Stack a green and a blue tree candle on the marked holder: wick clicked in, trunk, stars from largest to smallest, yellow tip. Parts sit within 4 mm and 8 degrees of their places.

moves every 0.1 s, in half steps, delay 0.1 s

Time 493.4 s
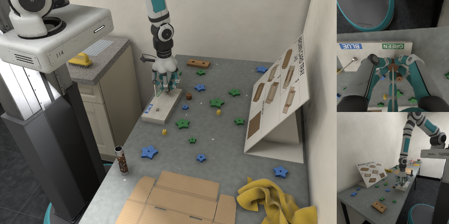C539 R488676505500600500596500526022t500481646i519494645m512516646r489515646l483494646e467514494

hold
Rt500499500i501500500m500501500r499501500l499499500
Rt500499500m501501500l499499500
Rt500498500i502499500r499502500l498499500
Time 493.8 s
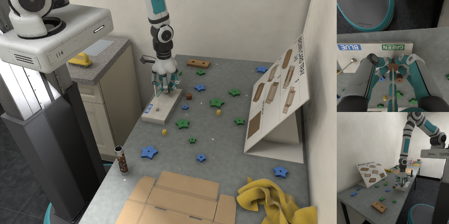C539 R488677505500600500596500526025t500480646i520494646m512517646r488516646l481494646e467515494

Rm501501500
Rt500498500l497500500
Rt500498500m501501500r499502500l497500500
Ri501500501
Rt500498501i501500501m501501501r499501501
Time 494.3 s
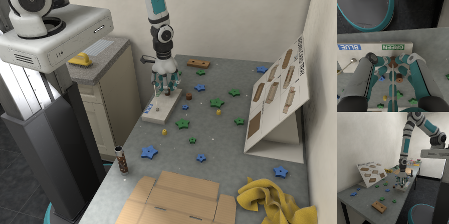C539 R488677505500600500596500526031t500476646i522493646m514519646r486519646l477493646e467515494

Ri501500501
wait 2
R498484498t500499500i502499500m501501500r499502500l498499501
R498466498t500495500i505498500m503504500r497504500l495498501
R498440500t500492500i508497500m505507500r495507500l492497501
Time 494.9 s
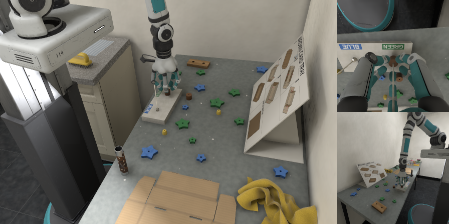C539 R488675505500600500596500526034t500475647i524492647m515520647r485520647l477492646e466514494

R498420500t500491500i509497500m506508500r495508500l491497500
R496406499m504506500
R498406498r498503500
R504422499500502500500
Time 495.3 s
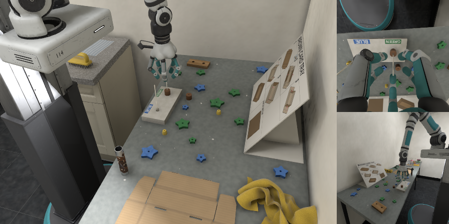C539 R488655505500600500596500526053t500465647i533489647m520528647r480528647l467489647e455497488

R513446496500504500500
R536478488500508502500
R564504482500510502500
R583528477500514500500
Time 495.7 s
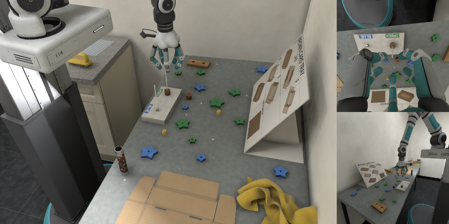C539 R495649503500600500598500521054t500465647i533489647m521528647r480528647l467489647e455495484

R591542472500516500500
R594552470500516500500
R591556472500516498500
R589558474498516498500
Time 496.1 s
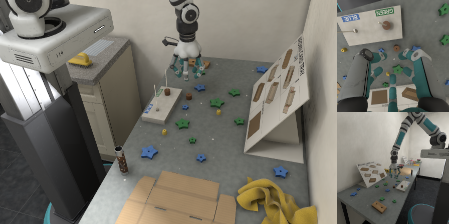C539 R513658498499600500599501511054t500465647i533489647m521528647r480528647l467489647e465504482

R587558475498516498500
R579556476500516498500
R570550479500514498500
R555538484500510498500
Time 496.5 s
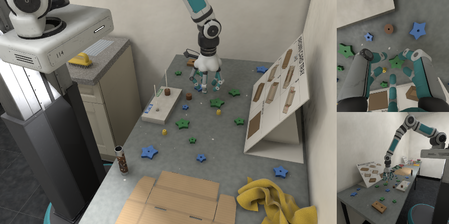C539 R533672492499600500600501498054t500465647i533489647m521528647r480528647l467489647e478525479

R536528489500506498500
R521516493
R509506495
R502500498
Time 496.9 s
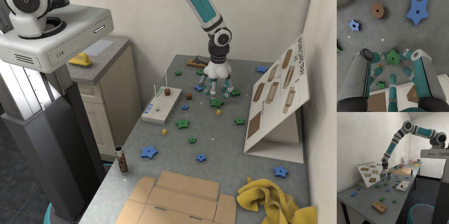C539 R539677491499600500600501495054t500465647i533489647m521528647r480528647l467489647e481531478

hold
hold
hold
R498512498
R498530498500498500500
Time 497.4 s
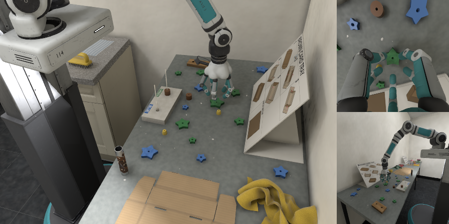C539 R540678491500600500600500495054t500465647i533489647m521528647r480528647l467489647e481532478

R498544500500496500500
R498544500
R496534499
R498522500500500498500t500502500i498501500m499498500r501498500l502501500
